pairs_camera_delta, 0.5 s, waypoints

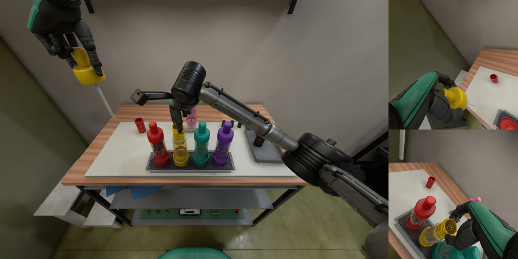R -57 -14 460, -1 73 68, -29 -65 70, 35, tips 15 21 124, 24 71 125, 6 71 125, -10 43 56, -22 42 51. L -265 -154 326, 1 75 67, 89 30 -34, 50, tips 15 -13 125, 24 -76 125, 6 -79 126, -11 -43 56, -22 -42 51. Base. Head 0 38. Camera 521, 0 -75 -67

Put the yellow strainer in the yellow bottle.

R: position x=+2 y=+23 z=+22 rotation rx=+0.7 ry=-25.9 rz=-23.0 grip=-15 thumb thumb_x=+1 thumb_y=+9 thumb_z=-1 index index_x=+0 index_y=-5 index_z=-1 middle middle_x=+0 middle_y=-5 middle_z=-1 ring ring_x=+0 ring_y=+0 ring_z=+0 little little_x=+0 little_y=+0 little_z=+0 | L: position x=+2 y=-1 z=+0 rotation rx=+0.0 ry=+0.0 rz=+0.1 grip=-15 thumb thumb_x=+4 thumb_y=-45 thumb_z=-14 index index_x=-3 index_y=+24 index_z=-6 middle middle_x=+0 middle_y=+24 middle_z=-8 ring ring_x=+0 ring_y=+0 ring_z=+0 little little_x=+1 little_y=+0 little_z=+1 | base forward=+0 left=+0 turn_left=+0.0
